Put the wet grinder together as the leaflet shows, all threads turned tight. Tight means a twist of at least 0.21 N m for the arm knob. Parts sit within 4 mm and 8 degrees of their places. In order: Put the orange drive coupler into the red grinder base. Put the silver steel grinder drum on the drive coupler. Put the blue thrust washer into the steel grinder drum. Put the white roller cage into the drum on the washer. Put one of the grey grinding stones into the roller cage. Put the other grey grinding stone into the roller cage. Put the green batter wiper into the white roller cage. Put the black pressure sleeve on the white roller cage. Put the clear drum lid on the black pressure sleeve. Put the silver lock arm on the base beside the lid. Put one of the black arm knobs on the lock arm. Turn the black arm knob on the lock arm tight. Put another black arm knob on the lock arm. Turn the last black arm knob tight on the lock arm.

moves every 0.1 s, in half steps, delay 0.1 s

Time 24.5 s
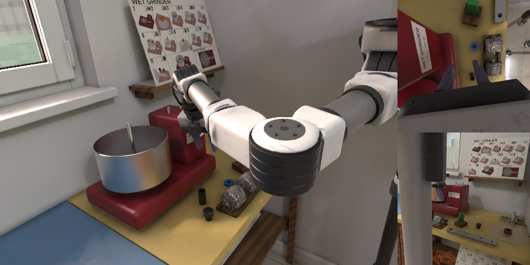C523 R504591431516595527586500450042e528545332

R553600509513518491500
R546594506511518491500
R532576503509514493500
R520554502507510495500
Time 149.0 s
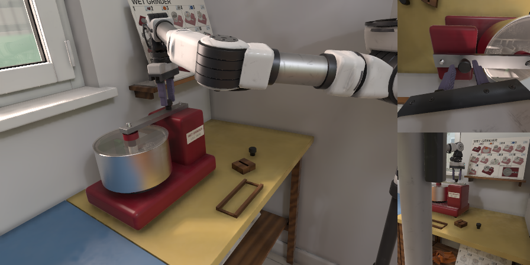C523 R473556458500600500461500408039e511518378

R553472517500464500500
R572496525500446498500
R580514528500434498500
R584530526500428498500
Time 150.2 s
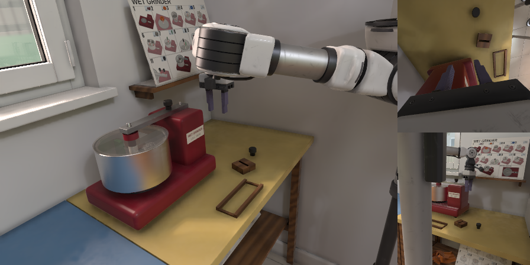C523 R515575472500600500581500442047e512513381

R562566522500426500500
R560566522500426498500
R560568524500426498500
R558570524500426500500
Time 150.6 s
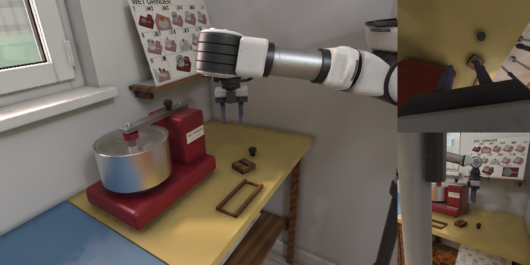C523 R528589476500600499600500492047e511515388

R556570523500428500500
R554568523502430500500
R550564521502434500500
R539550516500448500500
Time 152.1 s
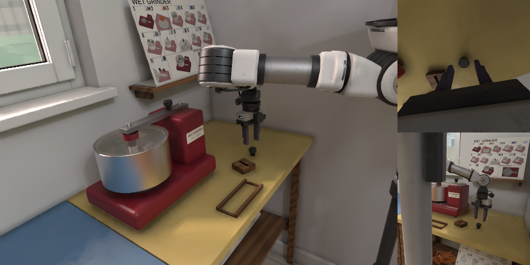C523 R545612483500600500579500561047e512525404

R503546494
R502538498
R500526500
R498514500
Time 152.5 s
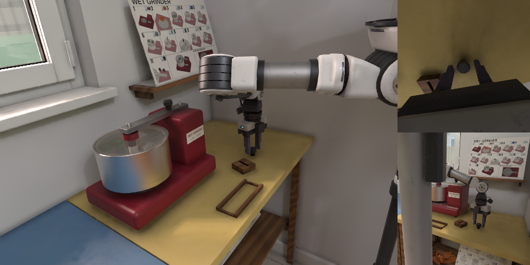C523 R545620482500600500579500561047e512529404

hold
hold
R500498500502500500470
hold
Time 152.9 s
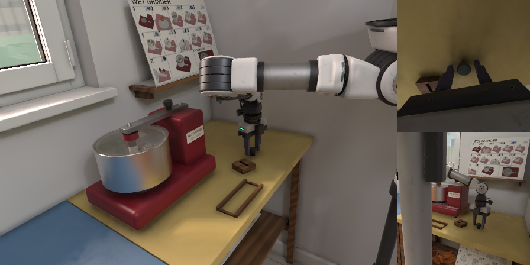C523 R545621482500600500579500561047e512530405

R500500500500500500500
hold
hold
hold
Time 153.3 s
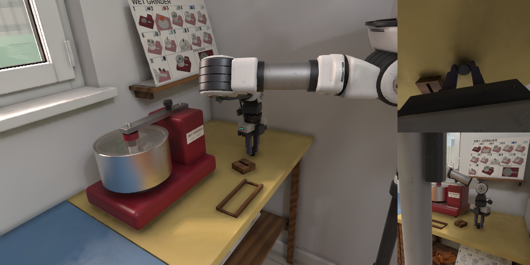C523 R545621482500600500579500561029e512530404

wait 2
R494478499500494500500
R482454498500484500500
R464432495500460500500
R451422491500438500500
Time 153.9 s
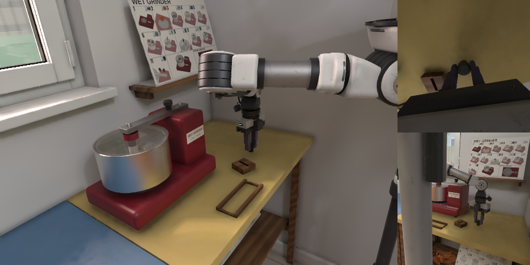C523 R543615482500600500574500568029e511528403

R439418490500426500500
R435418490500424500500
R435418490500424498500
R435420488500424498500
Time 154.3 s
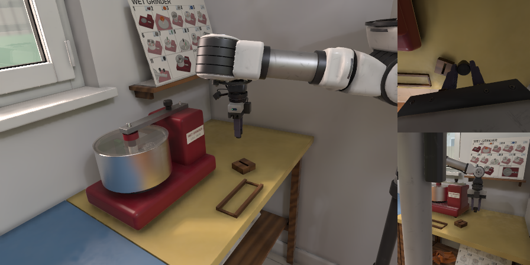C523 R530598479500600500529500596029e511518394

R433420487498424500500
R433420487498424500500
R433420489500424500500
R433420487500424500500e510466481
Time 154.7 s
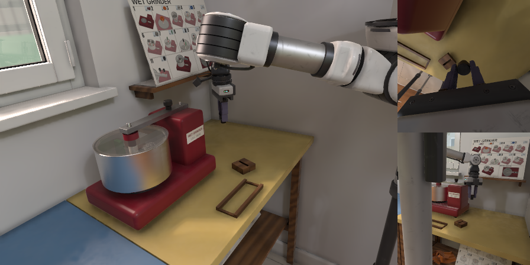C523 R517581476500600500474500597029e513509388

R435420488500424500500e504488482
R433422486500424500500e503488486
R427428485500424500500
R423430483500424500500e506482499
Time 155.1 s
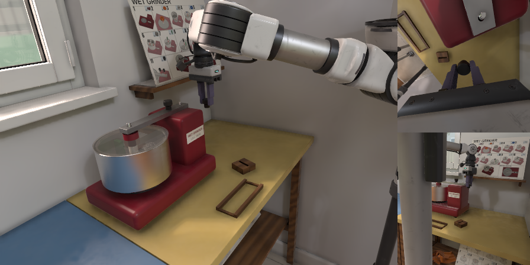C523 R503564474500600500427500568029e515504384

R420442480500428500500e500500502
R420454480498432500500e501498506
R433470486498446500500
R455480490500462502500
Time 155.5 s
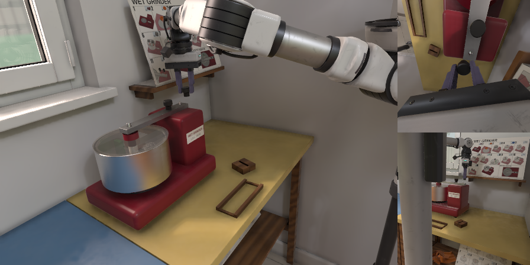C523 R486553469501600500403501524029e515502384

R476490494500480502500
hold
hold
hold
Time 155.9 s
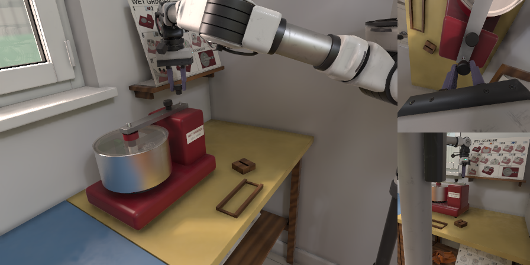C523 R482551468500600500401500511029e516500385

hold
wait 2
R500516502
R500532502
R500536500
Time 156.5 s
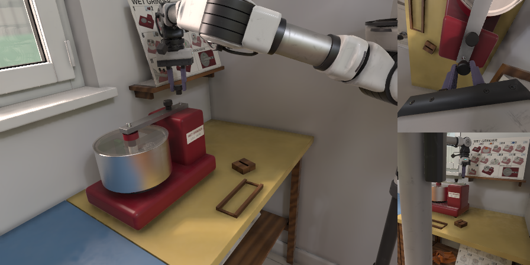C523 R482552468500600500401500511029e516501385

R500526500
R500520500
R500516500
hold
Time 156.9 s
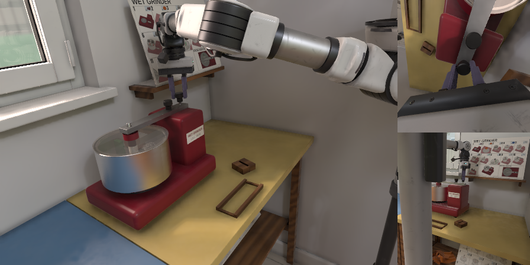C523 R482558469500600500401500511029e515503385

R500502500
hold
hold
R500502500500546500500
R500502500500590500500
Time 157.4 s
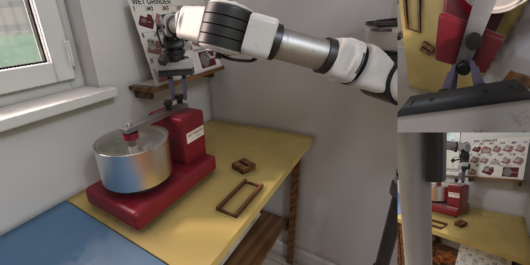C523 R482559468500600500401500511029e515504385

R500502500500610500500
R500502500500610500500
R500502500500612502500
R500502500500612502500
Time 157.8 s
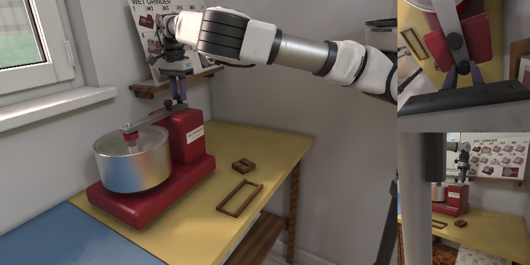C523 R482559468500600500431500573029e514507384

R500502500500612500500
R500502500500612500500
R500502500500612500500
R500502500500612500500
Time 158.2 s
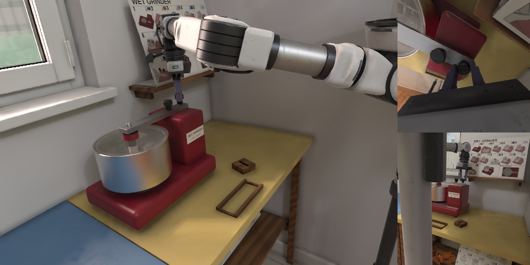C523 R482559468500600500504500600029e513510384

R500502502500612500500
R500502502500612500500
R500502502500612500500e496520502
R500502502500612502500
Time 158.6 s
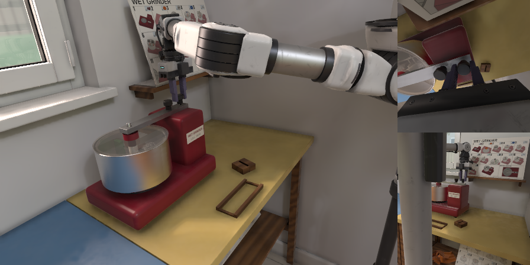C523 R482559468500600500575500566029e512513384

R500502502500610502500
R502502502500610500500
R502502502500612500500
R502502502500612500500
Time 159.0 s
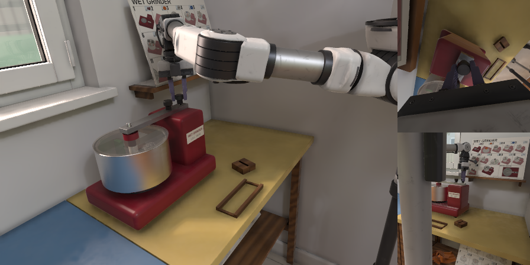C523 R482559468500600500600500492029e511516385

R502502502500612500500
R502502502500610500500
R502502502500610500500
R502502502500612500500
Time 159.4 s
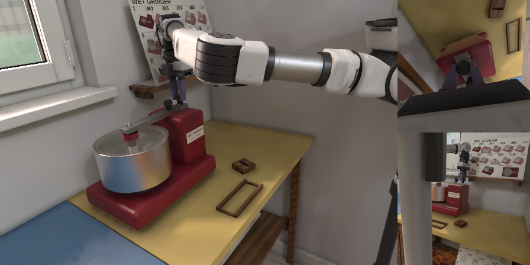C523 R481559468500600499564499423029e511518385

R502502502502612500500
R502502502502612500500e500498496
R502502500500610500500e502488496
R502502500500610500500
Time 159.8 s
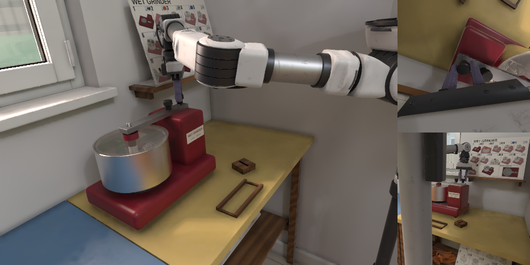C523 R481559468500600500489500401029e511518385

R502502500500612500500
R502502500500604500500
R502502500500566500500
R502500500500526500500
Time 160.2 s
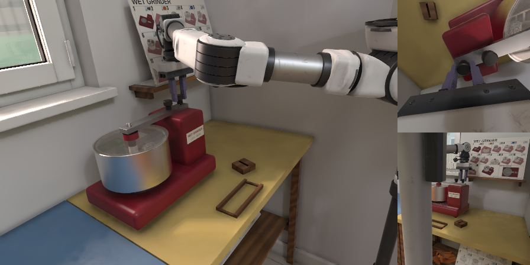C523 R481559468500600500422500437029e511518385

hold
hold
R502502500500500500510
hold
hold
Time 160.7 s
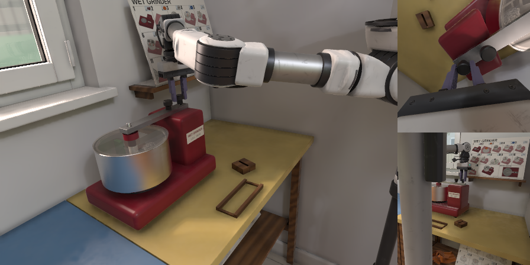C523 R481559468500600500415500447029e511518385

hold
R500500500
hold
R500498500502492500500
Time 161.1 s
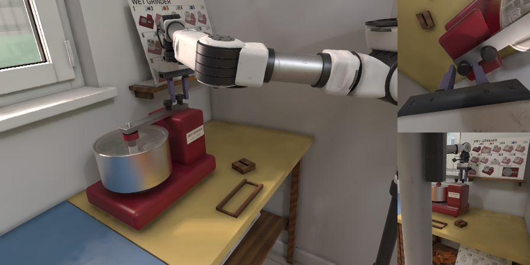C523 R482559468500600500415500447039e511518385

R500500500502456500500
R500500500500416500500
R500500500500396500500
R500500500500392500500
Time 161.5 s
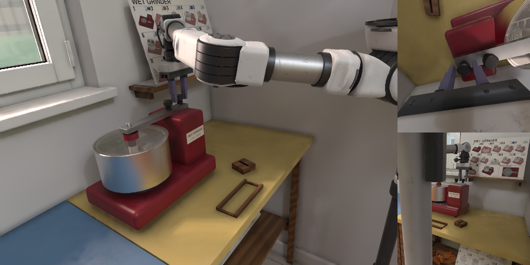C523 R482559468500600500443500418039e511518385

R500500500500390498500
R500498500500390498500
R500500500500392500500
R500500500500392500500
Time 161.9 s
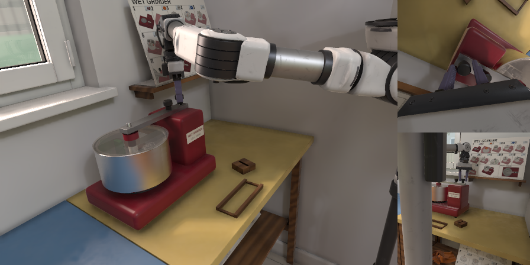C523 R482559468500600500518500402039e511515385

R500500500500392500500
R500500500500390500500
R500500500500390500500
R500500500502392500500
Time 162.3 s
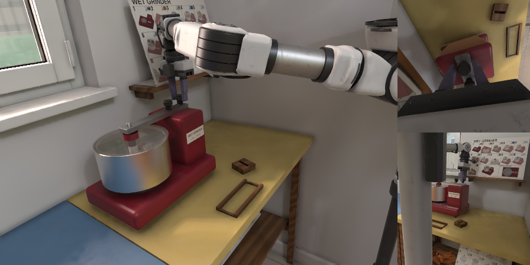C523 R482559468500600499582500443039e512513385

R500500500502392500500
R500500500500392500500
R500500500500390498500
R500500500502390500500
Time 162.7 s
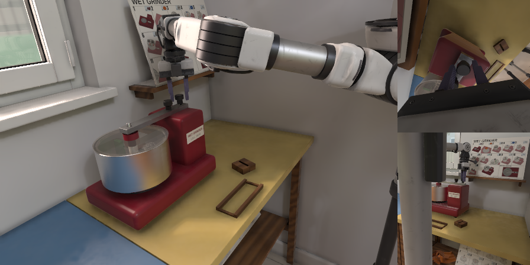C523 R482559468500600499598500517039e513510384

R498498500500392500500
R500500500500392500500
R500500500500392500500
R500500498500392500500
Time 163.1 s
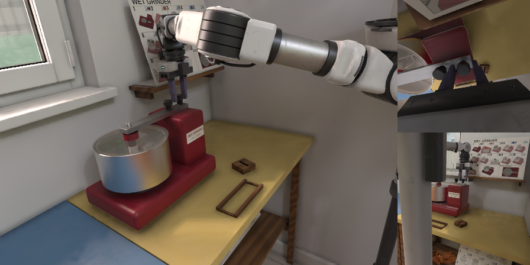C523 R482559469500600500557500582039e514506384

R500498500502390500500
R500500500502390500500
R500500500500392498500e504490500
R500500500500392498500e496510502
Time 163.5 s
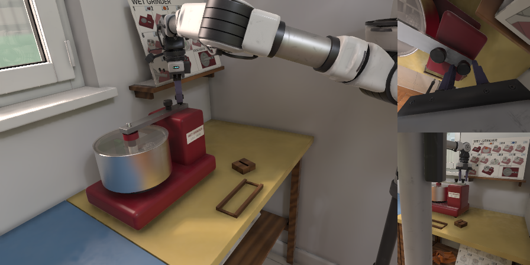C523 R482559468500600500482500598039e515502384

R500500500500392500500
R500500500500398500500
R500498500500434500500
hold
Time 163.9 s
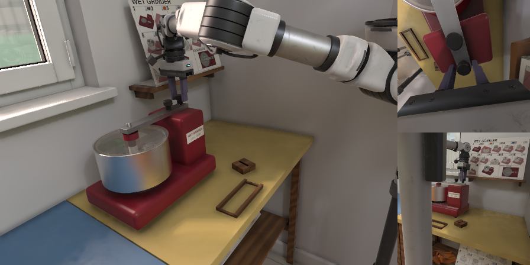C523 R482559468500600500420500561039e515502384

R500502500500496500500
R500502500500500500479
hold
hold
hold
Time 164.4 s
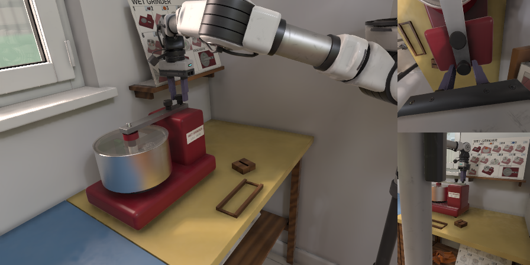C523 R482559468500600500418500557039e516501385

hold
hold
R500500500500508500500
R500500500500546500500
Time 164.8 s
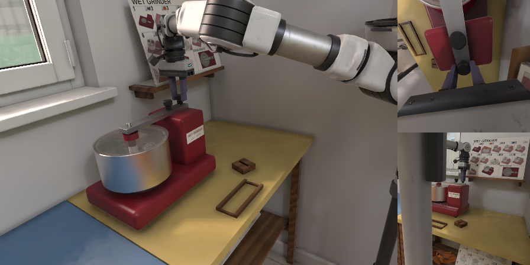C523 R482559468500600500418500557029e516501385

R500500500500588500500
R500500500500612500500
R500500500500616500500
R500500500500616500500
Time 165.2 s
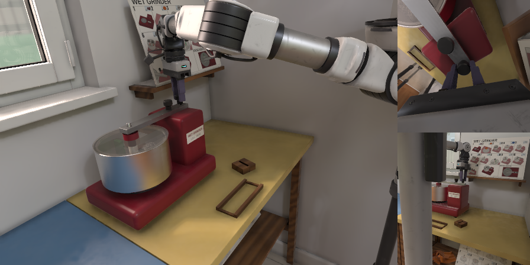C523 R482559468500600500458500591029e515504384

R500500500500616502500
R500500500500616502500
R500500500500616502500
R500500502500616500500
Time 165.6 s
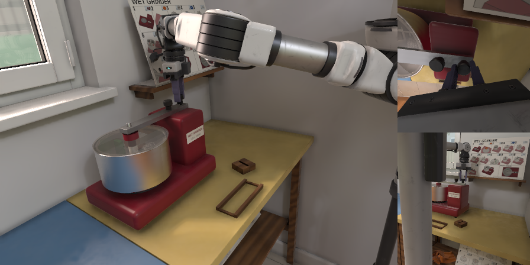C523 R482559468500600500539500592029e513508384

R500500502500616500500
R500500502500616502500
R500500502500616502500
R500500502500616502500
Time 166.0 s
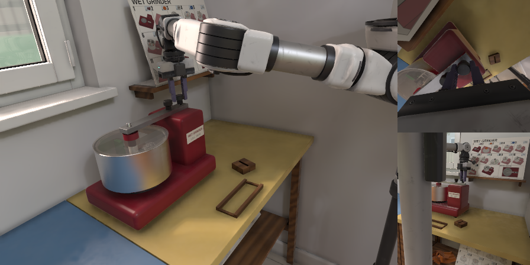C523 R482559468501600500594499533029e512511384

R502500502500616502500
R502500502500616502500
R502500502500616502500
R502500502500616502500
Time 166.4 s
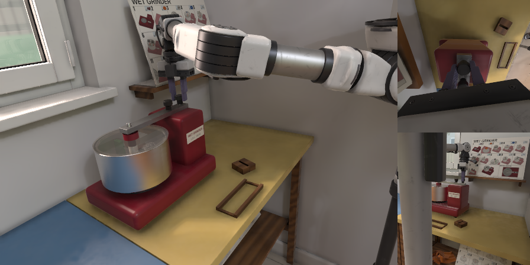C523 R482559468501600500588499452029e512514385

R502500502502616500500e496520502
R502500502502616500500
R502500502500616500500
R502500502500616500500
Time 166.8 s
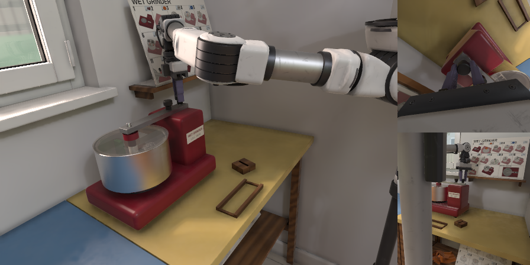C523 R481559468500600499523499403029e511517385

R502500502502616500500
R502500500500616500500
R502500500500608500500
R502498500502570500500
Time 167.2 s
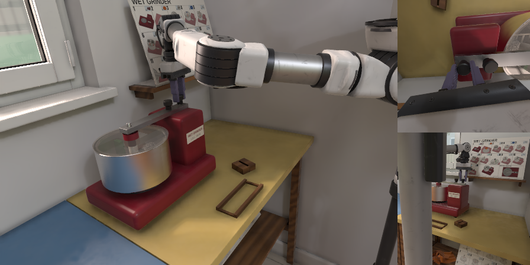C523 R481559468500600499444499417029e511519385

hold
R502498500500504500500
hold
R502498500500500500510
